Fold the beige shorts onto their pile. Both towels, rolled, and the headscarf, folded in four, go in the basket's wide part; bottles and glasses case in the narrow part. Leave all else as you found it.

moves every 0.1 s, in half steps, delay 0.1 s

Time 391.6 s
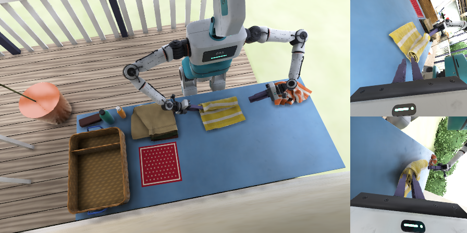C568 R536809392586550514549413509018e427731418 L622808407415550485448423537017e690744485

R496494499
hold
hold
hold
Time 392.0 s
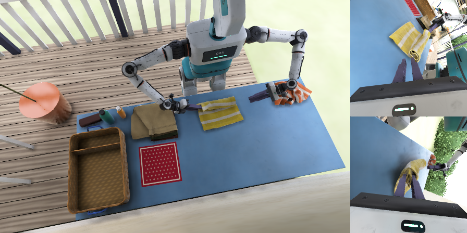C568 R535807392586550514549413509018e427732419 L622808407415551485448426542017e690744485

R500498500462478494540e493518511 L500500500466518495540e499500498
R500498500426456487540e489530518 L500500500433538489540e500498500
R498500501413450485540 L500500500423546486540
R499500498413450485540 L500500500423546486540
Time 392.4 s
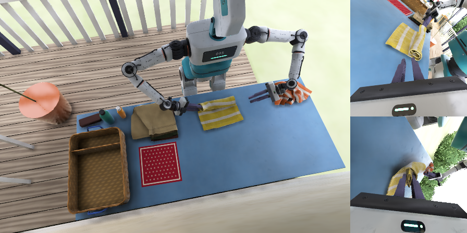C568 R535807392586550514534425557039e425736422 L622808407415550485458453578042e690744485

R502500499413448485525 L500500500421546487521
R500500500413448485500 L502500499421546487500
R500500500412448484500 L500500500421546487500
R500500500412448484500 L500500500421546487500
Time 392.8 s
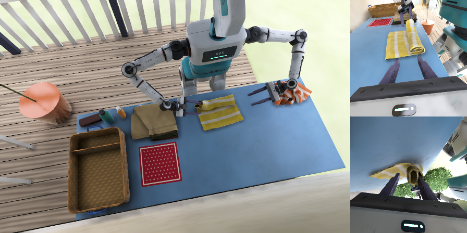C568 R535807392586549515496477597064e425738422 L622808407415550484488511599064e690745486

R500500500413450485500 L500500500421546487500
R500500500413450485500 L500500500423546486500
R500500500412448484500 L500498500423546486500
R500502500412448484500 L500500500421546487500
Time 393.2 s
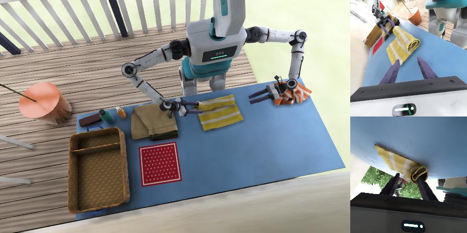C568 R535807392586549516460543581064e425739423 L622807407415550485524563574064e689745486

R500502500412448484500 L500500500421546487500
R500500500413450485500 L500500500421546487500
R500500500413450485500 L500500500421546487500
R500500500412448484500e500500500 L500500500421546487500
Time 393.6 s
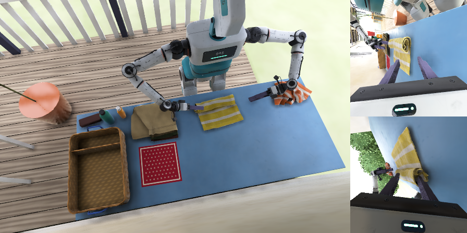C568 R535807392585550516448584518064e425740423 L622807407414549485548587514064e689746486

R498500501412448484500 L498500501423546486500
R500500500412448484500 L498500501423546486500
R500502500411448486500 L500500500421546487500
R500500500413450485500 L500500500421544487500
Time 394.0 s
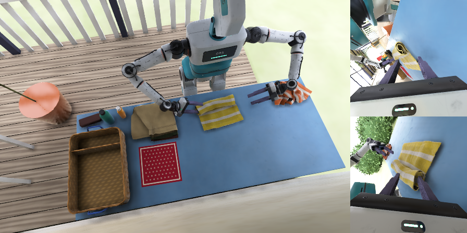C568 R535807392585550516466575443064e425741423 L622807407414550485549570448064e689747486

R500500500412450484500 L501502502421544487500
R500500500412448484500 L501500502421546487500
R500500500413448485500 L500500500421546487500
R500500500419452485500 L499500498428542487500
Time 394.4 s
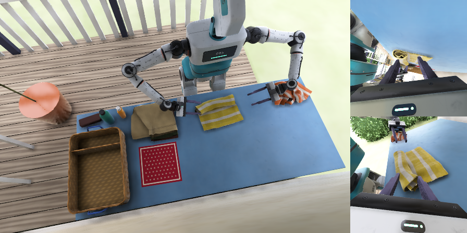C568 R535807392585551515504523403064e425742424 L622808407414549485528520406064e689748487

R500500500448470490500 L500500500455526492500
L500500500484510497500
R500500500498498501500
hold
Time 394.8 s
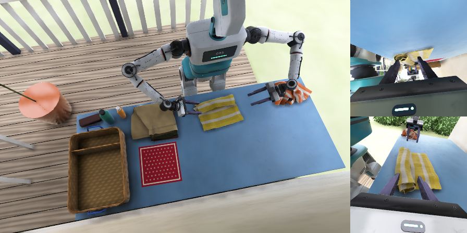C568 R535807392585551515518500402064e424742425 L622808407414550486516499401063e689749487

hold
hold
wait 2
R496500501500498500540 L474500505500498500540
R491500503500498500540 L448502509500496500540
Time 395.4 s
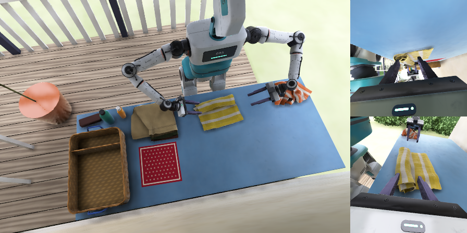C568 R534807392585551516518500402064e425742425 L620808407415550485517500401063e689749487

R487500505500498500540 L439504512500496500540
R487502506500496500540 L438502511500496500540
R489502504500496500523 L438502511500496500540e501498496
R489502504500496500500 L438502511500496500525
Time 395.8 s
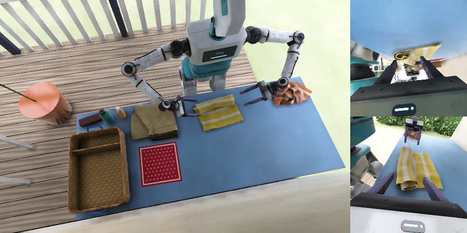C568 R532808393584551518521500402104e424741426 L606808409415550483520500402103e689749487

R489500504 L440502510
R491502505500498500500 L443504511500498500500
R501514504 L457512504
R512524504500498500500e508504480 L472522499
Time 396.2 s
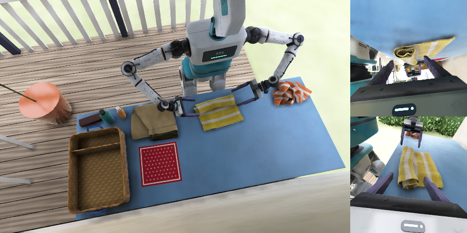C568 R530809394584551519522500402107e424741426 L594810411416550481522499402107e688752485

R518528504 L479526494
R518528502500500500500 L482526496
R518530504 L482526496
R518526502 L482526496
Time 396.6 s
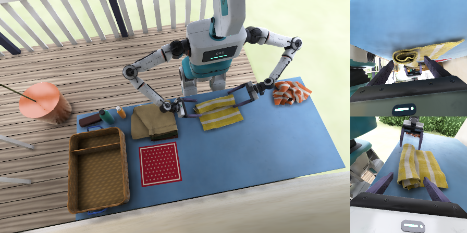C568 R534815395584550520523500403107e426744421 L590815410415550481522499402107e687757482

R510516503 L489516498
R503506501
hold
hold
R499500498500500500497 L501500502500500500497
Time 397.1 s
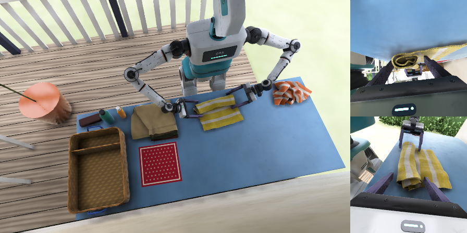C568 R536817395584551520523500403107e427745420 L588817410416550481522500402107e686759481

L499500504
hold
hold
L500500500500500500497
